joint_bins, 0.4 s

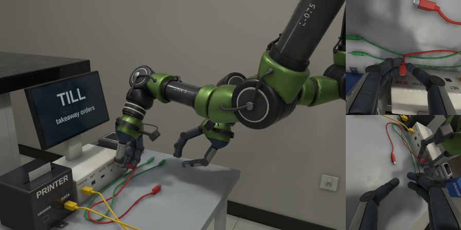R joints -36 -8 103 25 -77 27, 440 94 72, 64 46 -62, 76 -25 60, 16, tips 0 -17 146, 12 16 147, -12 16 147. L joints -15 17 77 -39 -96 -75, 582 153 45, 14 -4 -99, 1 100 -4, 8, tips 0 13 145, 12 -10 146, -12 -14 146. Torso joints 772. Base. Camera 98 821 461, 43 -84 -31, -89 -46 0

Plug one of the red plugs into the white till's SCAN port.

128 128 128 128 128 128 32 128 128 128 128 128 128 128 128 128 128 129 126 127 130 127 0 128 128 128 128 128 128 128 128 128 128 128 128 128
